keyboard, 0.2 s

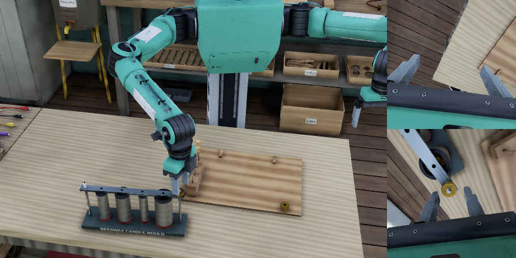R -45 967 1043, 0 100 0, 50 0 87, 44. L 566 875 1234, 0 100 0, -100 0 -8, 110. Camera 1923, 0 59 81, 100 1 0

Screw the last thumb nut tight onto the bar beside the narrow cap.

R> d38 r3 w7 q6
